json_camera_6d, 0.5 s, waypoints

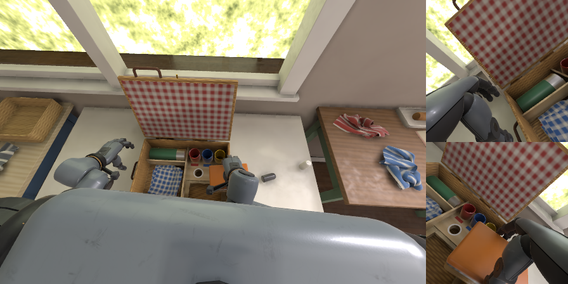R 58 133 635, 0 54 84, -5 -84 54, 96, tips 16 -14 121, 29 101 125, 6 100 125, -17 100 122. L -364 62 665, 1 36 93, -5 93 -36, 76, tips 17 -1 123, 28 -92 125, 6 -93 124, -17 -93 121. Base. Head 6 63. Camera 1600, 0 -46 -89
{"right": {"position": [0.058, 0.133, 0.635], "rotation": [-0.999, 0.042, -0.022, -0.047, -0.839, 0.542], "gripper": 0.096, "thumb": [0.016, -0.014, 0.121], "index": [0.029, 0.101, 0.125], "middle": [0.006, 0.100, 0.125], "ring": [-0.017, 0.100, 0.122]}, "left": {"position": [-0.364, 0.062, 0.665], "rotation": [0.999, 0.046, -0.029, -0.054, 0.931, -0.362], "gripper": 0.076, "thumb": [0.017, -0.001, 0.123], "index": [0.028, -0.092, 0.125], "middle": [0.006, -0.093, 0.124], "ring": [-0.017, -0.093, 0.121]}, "base": [0.000, 0.000, 0.000], "head": [0.101, 1.098]}

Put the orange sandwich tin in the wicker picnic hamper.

{"right": {"position": [0.003, 0.146, 0.630], "rotation": [-0.998, -0.057, 0.034, 0.066, -0.830, 0.554], "gripper": 0.082, "thumb": [0.017, 0.009, 0.126], "index": [0.030, 0.093, 0.127], "middle": [0.006, 0.089, 0.125], "ring": [-0.017, 0.095, 0.122]}, "left": {"position": [-0.364, 0.062, 0.665], "rotation": [0.999, 0.046, -0.029, -0.054, 0.931, -0.362], "gripper": 0.076, "thumb": [0.017, -0.001, 0.123], "index": [0.028, -0.092, 0.125], "middle": [0.006, -0.093, 0.124], "ring": [-0.017, -0.094, 0.121]}, "base": [0.000, 0.000, 0.000], "head": [0.100, 1.098]}
